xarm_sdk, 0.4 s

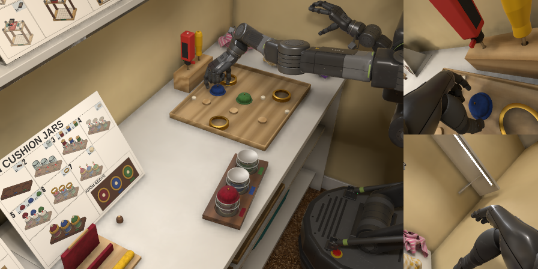R 412 -323 181, 89 -22 -41, 44 9 90, 96, tips 15 -12 123, 21 106 124, 4 106 125, -13 107 122, -28 104 102. L 666 88 42, 0 0 -100, -70 -71 0, 44, tips 15 -6 124, 15 -87 125, 6 -43 74, -10 -40 66, -22 -39 60. Base. Camera 43 1491 1025, 34 -70 -63, -90 -44 0
right.set_servo_cartesian([411.9, -322.6, 181.2, 114.6, 10.2, 80.6])
right.set_gripper_position(850)
right.move_thumb(14.9, -12.1, 123.0)
right.move_index(21.1, 105.7, 124.2)
right.move_middle(4.0, 106.4, 125.3)
right.move_ring(-12.5, 106.7, 121.6)
right.move_little(-28.2, 104.4, 102.2)
left.set_servo_cartesian([666.5, 87.8, 42.4, 179.8, 0.2, -44.8])
left.set_gripper_position(392)
left.move_thumb(14.9, -6.1, 124.2)
left.move_index(15.2, -87.3, 125.3)
left.move_middle(6.2, -43.5, 74.1)
left.move_ring(-9.9, -40.0, 65.8)
left.move_little(-21.7, -38.8, 59.7)
base.move(0.0, 0.0, 0.0)

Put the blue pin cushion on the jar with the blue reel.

right.set_servo_cartesian([412.0, -322.5, 181.3, 114.5, 10.2, 80.6])
right.move_thumb(14.9, -12.0, 123.1)
right.move_index(21.1, 105.6, 124.3)
right.move_middle(3.9, 106.3, 125.3)
right.move_ring(-12.6, 106.7, 121.6)
left.set_servo_cartesian([666.7, 87.4, 25.0, 179.8, 0.0, -44.9])
left.set_gripper_position(395)
left.move_thumb(14.7, -5.9, 124.2)
left.move_index(15.2, -87.5, 125.2)
left.move_middle(6.2, -43.5, 74.2)
left.move_ring(-9.9, -40.0, 65.4)
left.move_little(-21.5, -38.8, 59.8)
